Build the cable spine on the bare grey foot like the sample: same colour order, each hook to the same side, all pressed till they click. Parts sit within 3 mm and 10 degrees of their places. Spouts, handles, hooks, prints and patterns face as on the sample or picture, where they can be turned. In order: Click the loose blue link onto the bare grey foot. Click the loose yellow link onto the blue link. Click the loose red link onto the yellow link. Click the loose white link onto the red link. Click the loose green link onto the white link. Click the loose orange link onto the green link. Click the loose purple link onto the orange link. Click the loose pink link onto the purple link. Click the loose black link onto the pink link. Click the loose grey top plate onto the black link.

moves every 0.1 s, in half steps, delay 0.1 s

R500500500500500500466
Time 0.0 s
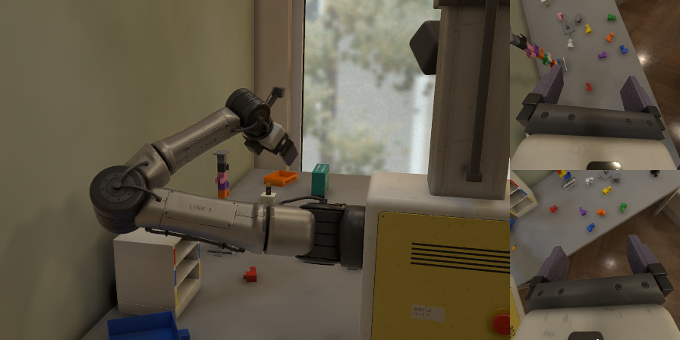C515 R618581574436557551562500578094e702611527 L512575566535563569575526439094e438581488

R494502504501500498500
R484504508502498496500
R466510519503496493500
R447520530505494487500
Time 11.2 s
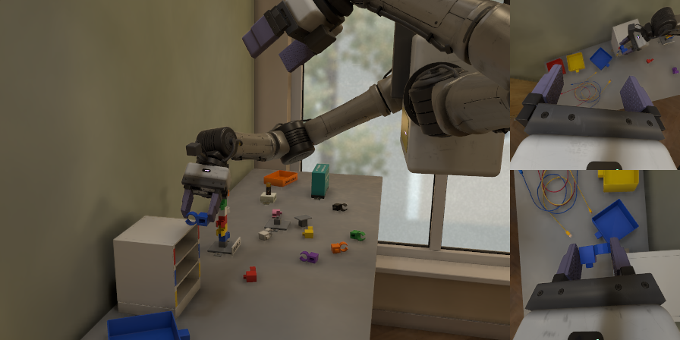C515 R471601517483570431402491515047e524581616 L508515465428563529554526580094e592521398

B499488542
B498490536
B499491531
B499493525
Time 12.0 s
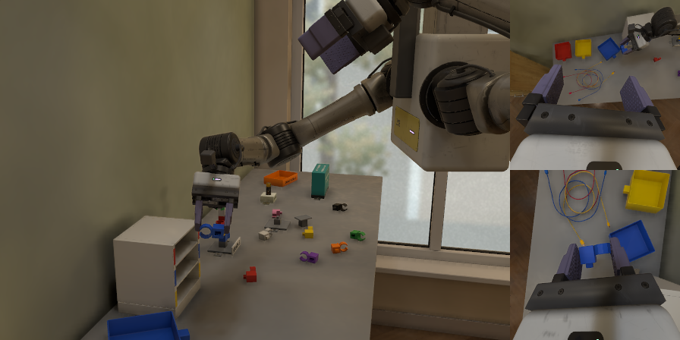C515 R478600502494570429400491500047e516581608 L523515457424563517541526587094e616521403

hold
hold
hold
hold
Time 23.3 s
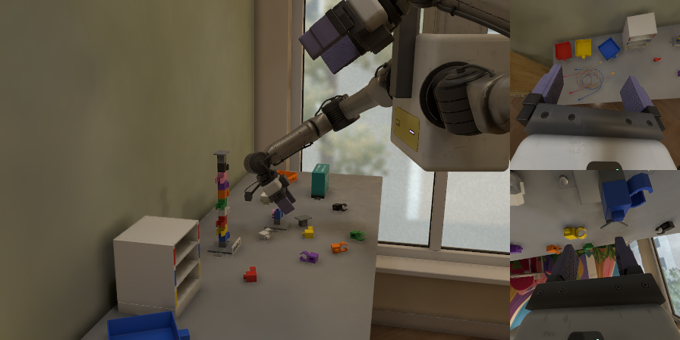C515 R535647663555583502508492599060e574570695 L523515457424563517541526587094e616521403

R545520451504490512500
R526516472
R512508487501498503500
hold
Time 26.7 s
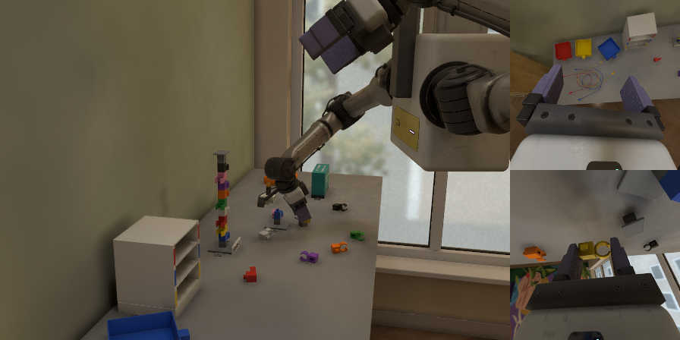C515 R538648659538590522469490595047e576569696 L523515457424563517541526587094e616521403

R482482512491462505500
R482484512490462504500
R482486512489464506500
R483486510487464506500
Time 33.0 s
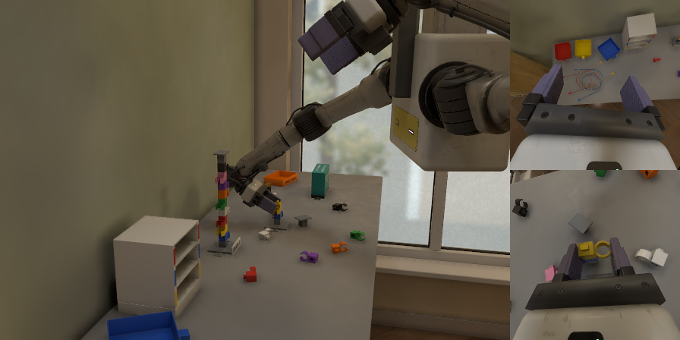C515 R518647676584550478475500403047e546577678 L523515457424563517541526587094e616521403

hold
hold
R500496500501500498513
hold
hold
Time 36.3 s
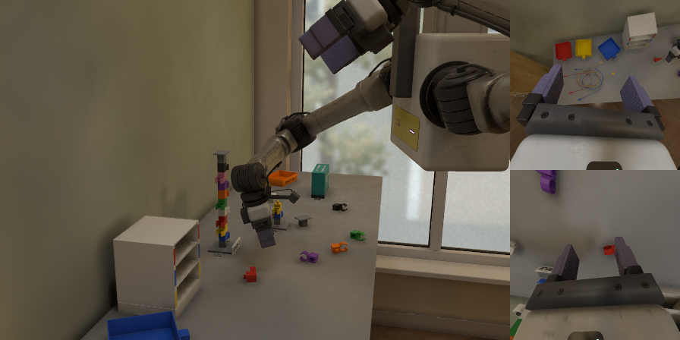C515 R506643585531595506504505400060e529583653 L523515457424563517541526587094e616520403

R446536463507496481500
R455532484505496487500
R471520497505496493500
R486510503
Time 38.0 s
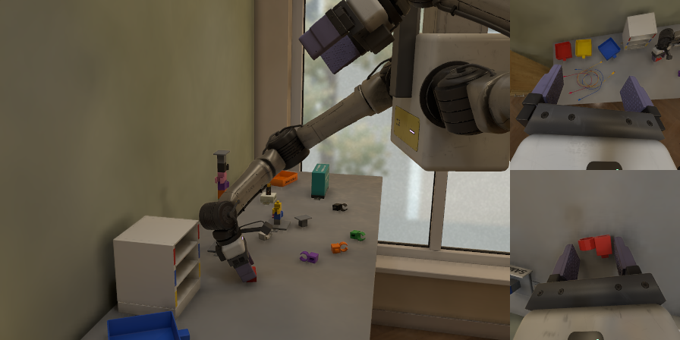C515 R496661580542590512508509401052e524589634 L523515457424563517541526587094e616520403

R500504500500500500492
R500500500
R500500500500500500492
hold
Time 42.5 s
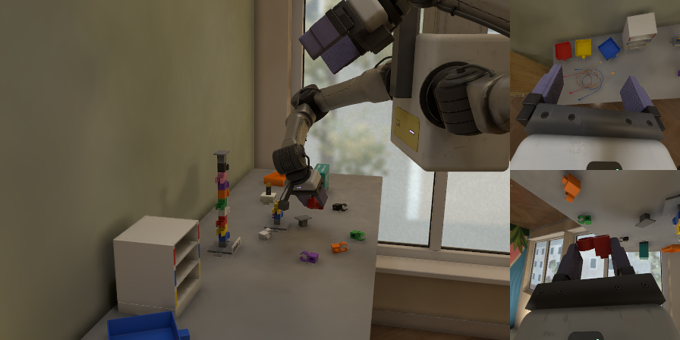C515 R546627633552576540427516566047e547562685 L523515457424563517541526587094e616521403

R503500564517532490500
R498500564516534491500
R494502564516534491500
R489504565515534489500
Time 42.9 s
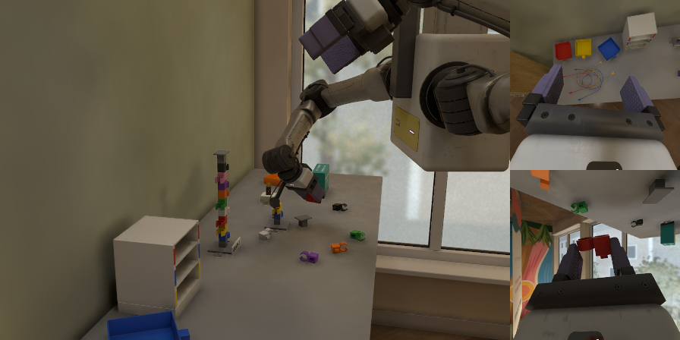C515 R545627645565568534444512582047e555559691 L523515457424563517541526587094e616521403

R484504562515534489500
R478506560513534490500
R474508559511534489500
R469508556511534489500
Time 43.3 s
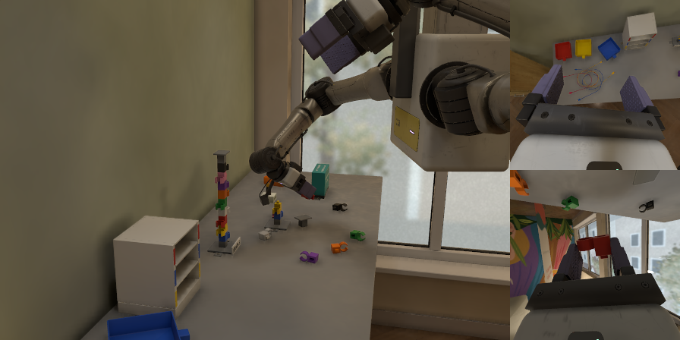C515 R541628658578559522468507594047e558558693 L523515457424563517541526587094e616521403

R464508552511534489500
R457510549507534488500
R452512545505534487500e467504480
R445512540504536489500e448498473
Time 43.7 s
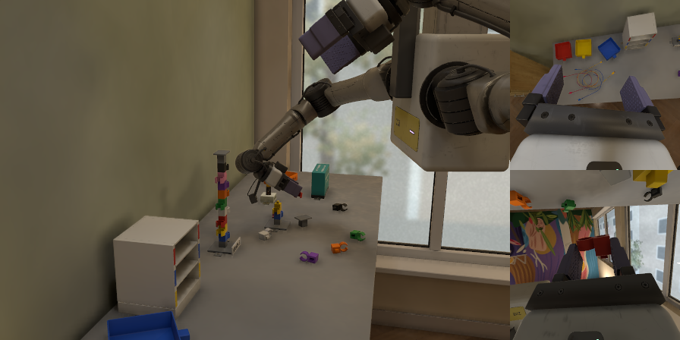C515 R532631669586550504494504600047e554559690 L523515457424563517541526587094e616521403

R441514534504536489500e443502464
R446516528504532491500e453516462
R458520520501528492500e457524461
R474522511500520494500e468522468
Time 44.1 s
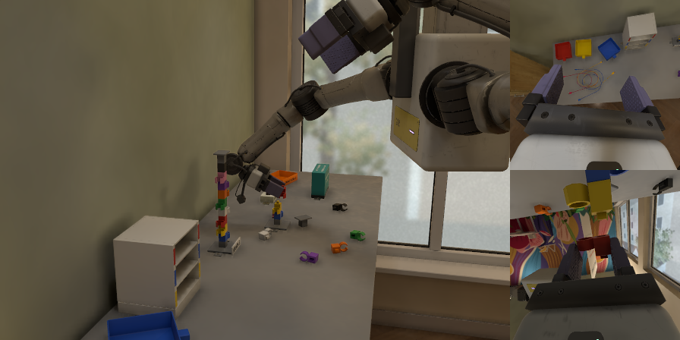C515 R520635675588543481521501598047e543562682 L523515457424563517541526587094e616521403

R485518505501512496500e479516477
R495510502501506498500e490508487
R500506500
R500504500500502500500
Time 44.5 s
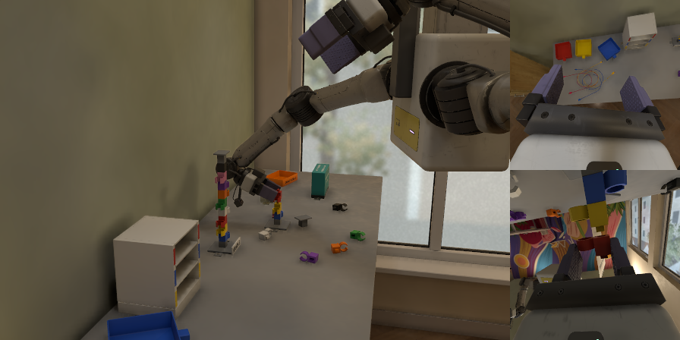C515 R519636676588542478525500597047e540564679 L523515457424563517541526587094e616521403

hold
R500500500
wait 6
R500502500
R501506498502500501500
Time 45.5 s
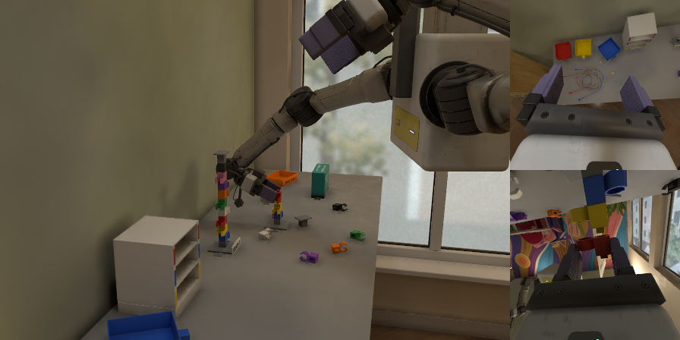C515 R519637676588542477525500597047e540564679 L523515457424563517541526587094e616521403

R501510498
R500512500
R497512501
R499510502
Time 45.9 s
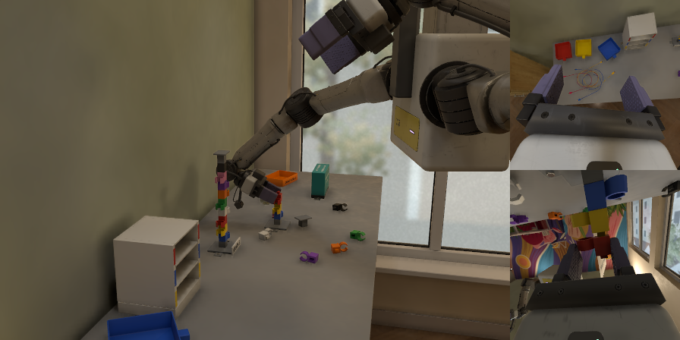C515 R519639676587543477525500597047e540566678 L523515457424563517541526587094e616521403

R500506500
hold
hold
hold
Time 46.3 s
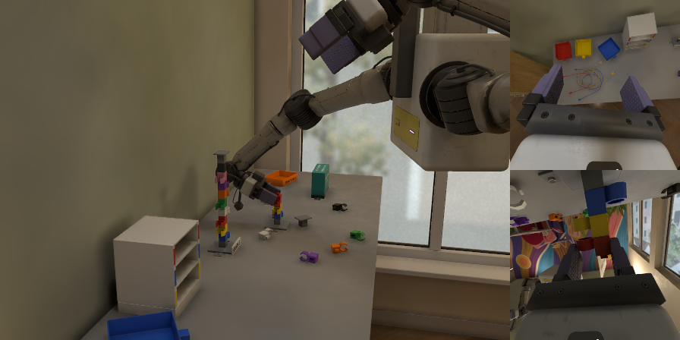C515 R519640676588543477525500597047e539567677 L523515457424563517541526587094e616521403

R505518493500500506500
R510530491497500512500
R510530491
R510528491
R504514495499498502500
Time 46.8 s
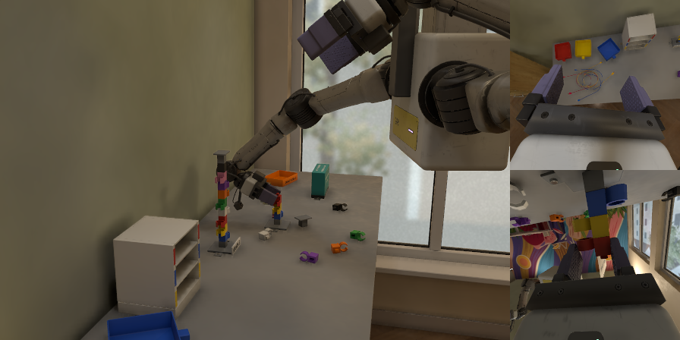C515 R519640676587544477526501597047e540566678 L522515458424563517541526587094e616520403

R500500500501498498500
R500498500501500498500
R499496502
hold
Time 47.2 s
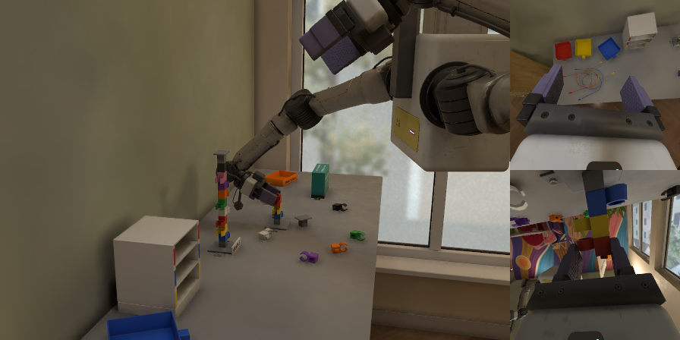C515 R519640676587544477526500597047e540566678 L523515457424563517541526587094e616521403

hold
R499496502501500496513
hold
hold
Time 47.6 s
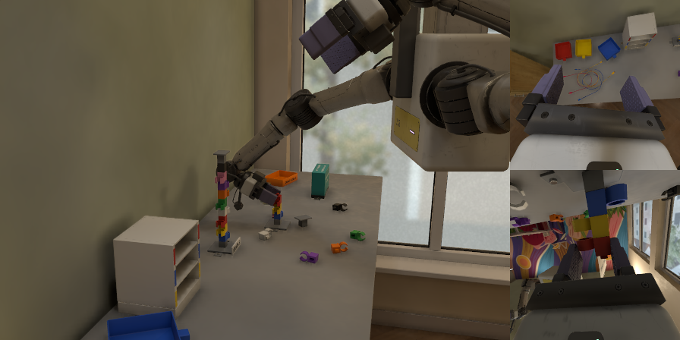C515 R519640676587544477526500597049e540566678 L523515457424563517541526587094e616521403

hold
hold
hold
hold
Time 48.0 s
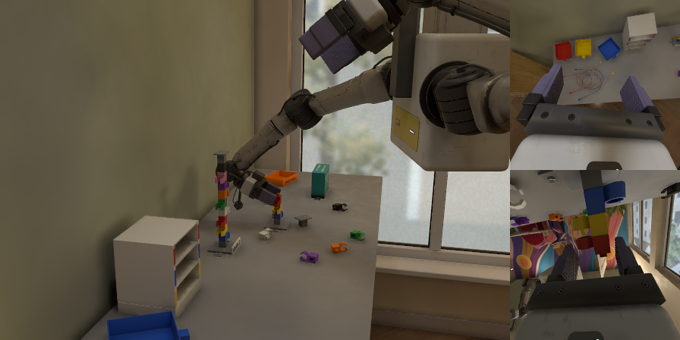C515 R519639676587543477526499597060e540566678 L523515457424563517541526587094e616521403

R498494499
R494486500501500503500
R489472500501502507500
R487464499503502510500
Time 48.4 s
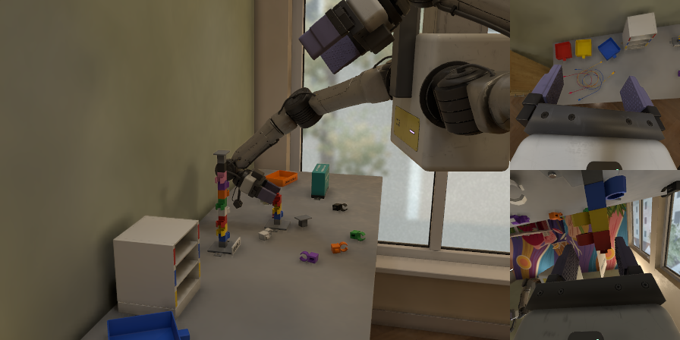C515 R517635676586546477526499596060e540564679 L523515457424563517541526587094e616521403

R488466493505504515500
R489476480506508522500
R493492469510510528500
R496506462511510530500
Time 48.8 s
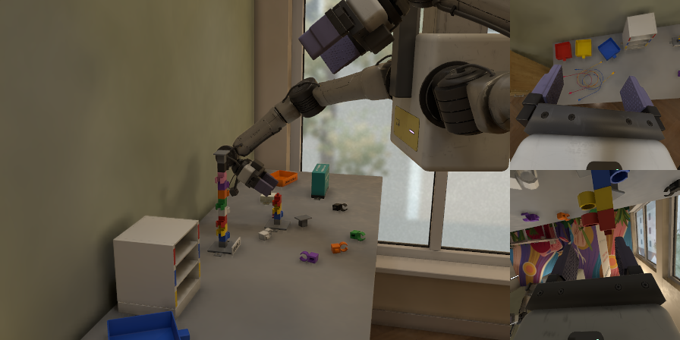C515 R515631671575561476532498595060e546556686 L523515457424563517541526587094e616521403

R497514460513510533500
R496518462514512534500
R495520464514512534500
R496520466514512534500
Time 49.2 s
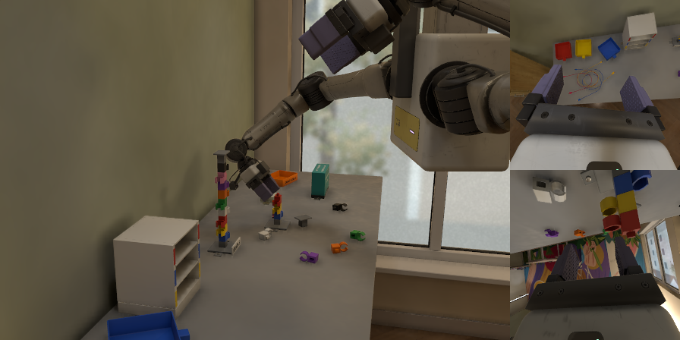C515 R514635664558578478539497592060e552553691 L523515457424563517541526587094e616521403

R495520470515512532500
R496520473515512532500
R495520474517512533500e517488511
R496522477518512531500
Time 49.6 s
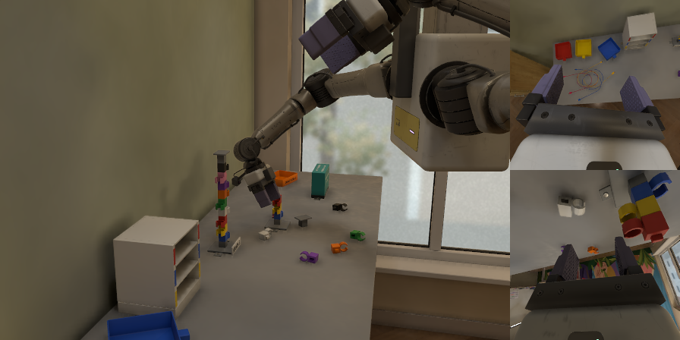C515 R513639658536592484547497588060e557550694 L523515457424563517541526587094e616521403

R496520479518512531500
R495520481520512530500
R496520483520514530500
R495518485521514528500
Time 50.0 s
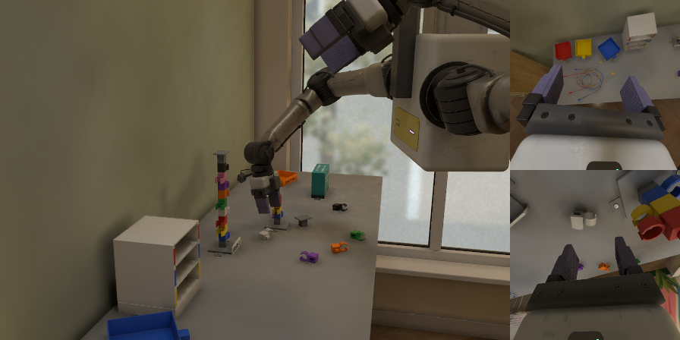C515 R512643653514599496556496583060e559550695 L523515457424563517541526587094e616521403

R496518488524514527500
R496518490524514527500
R497518492524512527500
R496516494526512526500
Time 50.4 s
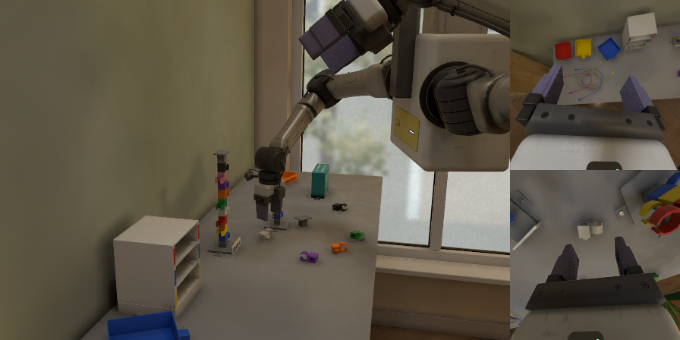C515 R511648651492599515566494575060e558553694 L523515457424563517541526587094e616521403

R497514497527514524500
R496512499526514521500
R496510499523510518500
R496506499518508514500
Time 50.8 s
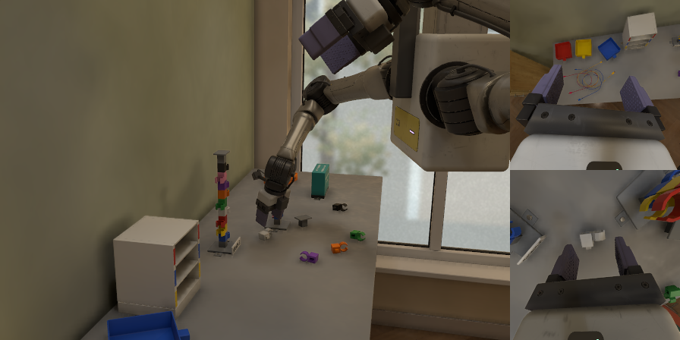C515 R511650650481593532573491568060e555558691 L523515457424563517541526587094e616521403

R498504499510506508500
R499502502505502504500
hold
hold
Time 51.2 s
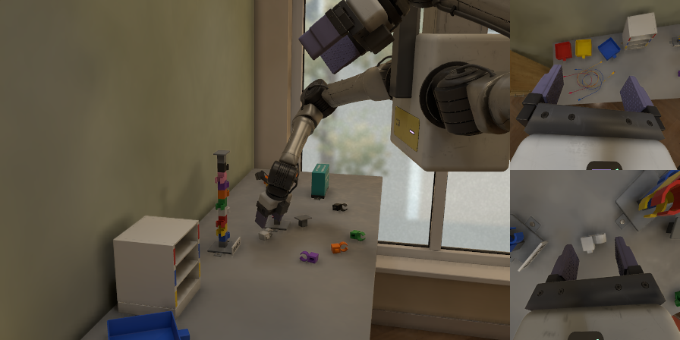C515 R511650651478590537575491566060e554560690 L523515457424563517541526587094e616521403

hold
R500506500
R502512501e493502495
R502524501e490508492
R500532500e489514489
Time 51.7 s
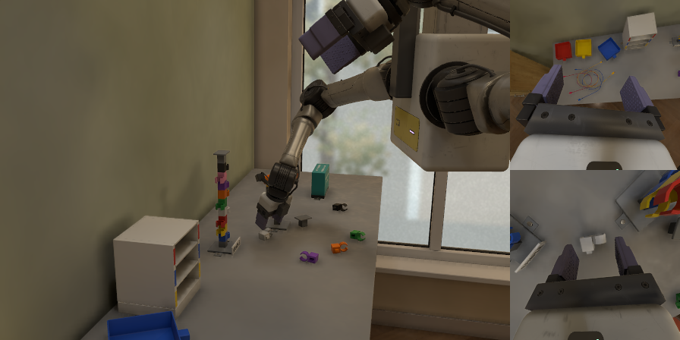C515 R511654651478590537575491566060e552560689 L523515457424563517541526587094e616521403

R502540501
R501538498500500500492
R500528500
R500516500
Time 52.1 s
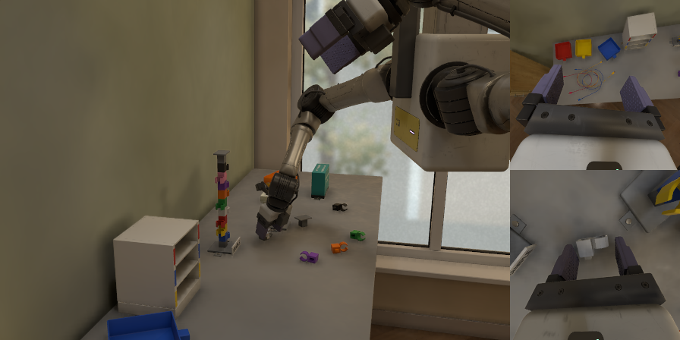C515 R511661651478590537575491566060e551565687 L523515457424563517541526587094e616521403

hold
R500502500
R500500500500500500492
hold
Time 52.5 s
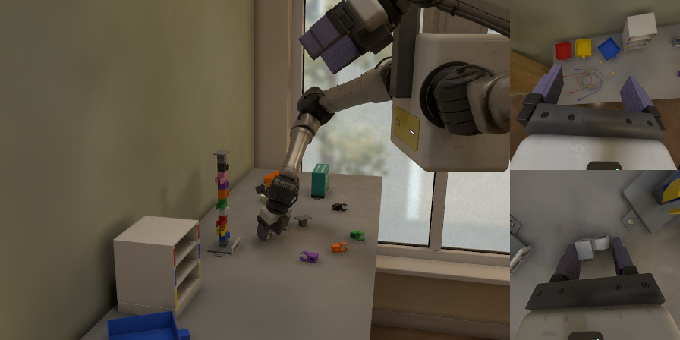C515 R511662651478590537575491566048e551565686 L523515457424563517541526587094e616521403

R500500500500500500492
hold
R500500500500500500492
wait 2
R500492500
R500482500498498499500
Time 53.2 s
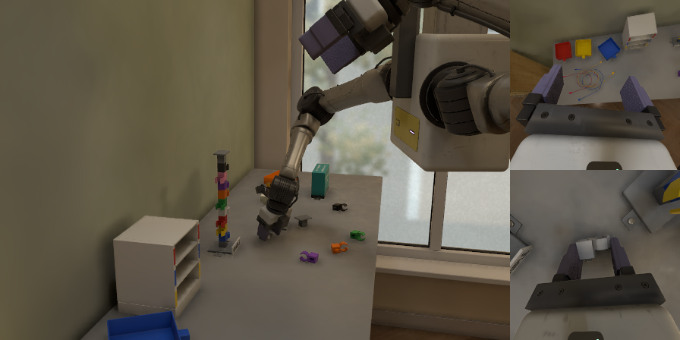C515 R511661650478590537575491566047e551565687 L523515457424563517541526587094e616521403

R500468500495496496500
R500458500493492491500
R502452501491488486500
R504454501486486481500e512458518
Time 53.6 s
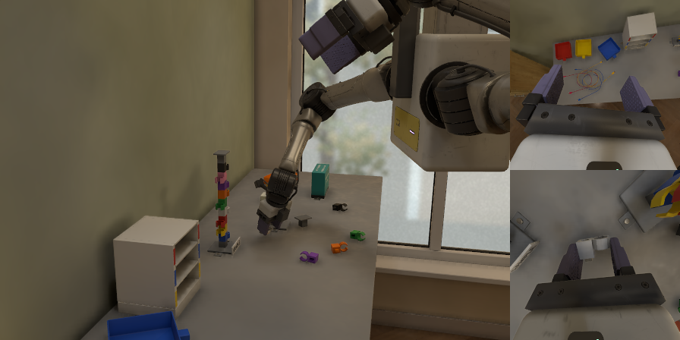C515 R511654650481593533571490570047e554559690 L523515457424563517541526587094e616521403

R505460504484486474500
R505462509484486470500
R505464509482486469500
R507464514480488468500
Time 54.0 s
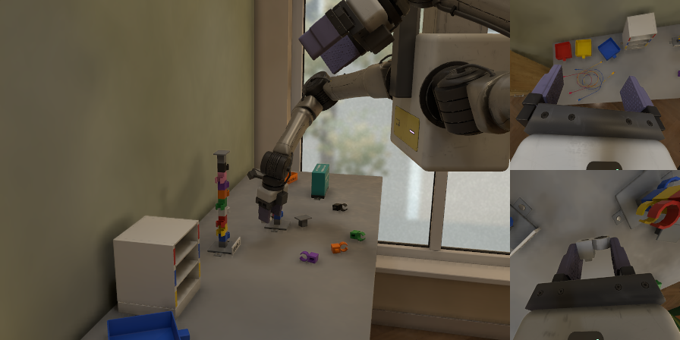C515 R512645652497598520561486578047e556551693 L523515457424563517541526587094e616521403

R509466516481490467500
R509468521481490467500
R508470523481492467500
R509470525481492467500
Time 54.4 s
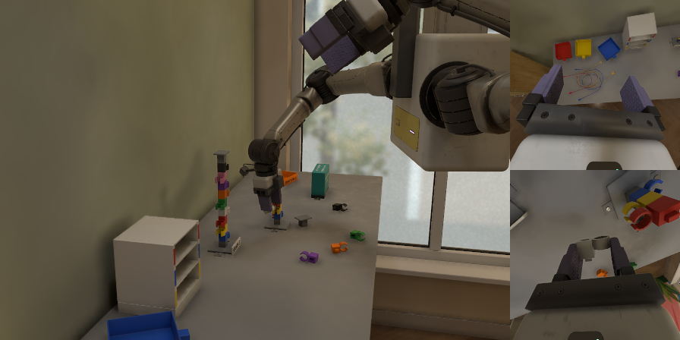C515 R514637656522597505550484585047e558548695 L523515457424563517541526587094e616521403

R510472530481492467500
R511474532479492466500
R510478534479494466500
R510480534481494467500
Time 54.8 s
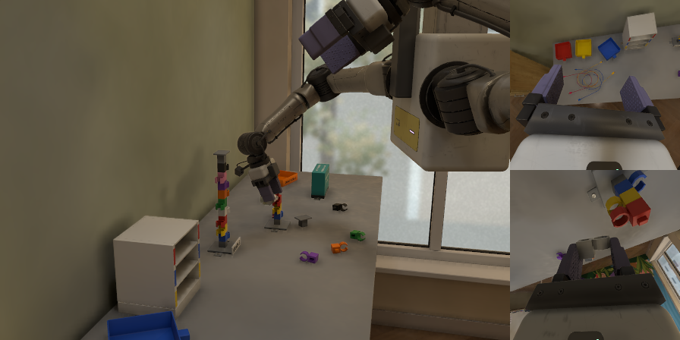C515 R516632662543590494542486589047e558547695 L523515457424563517541526587094e616521403

R511482537481494467500
R510484539480492468500
R510486540480492468500
R510488540481494467500
